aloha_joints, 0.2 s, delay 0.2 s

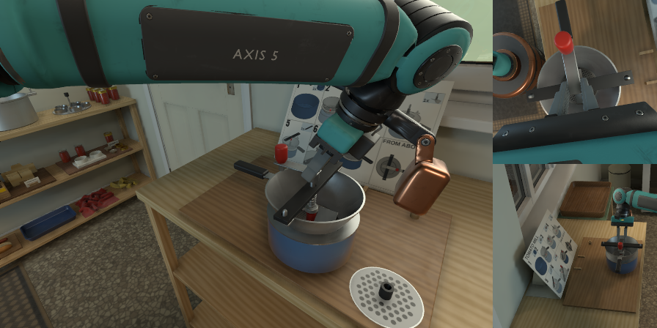R joints 8 10 88 24 97 57, 719 3 189, -19 43 -88, 91 41 0, 21. Camera 459 -291 424, 36 79 -49, 89 -44 -7
[0.143, 0.175, 1.528, 0.418, 1.694, 0.996, 0.19]

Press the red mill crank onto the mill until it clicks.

[0.142, 0.175, 1.538, 0.419, 1.686, 0.993, 0.00]
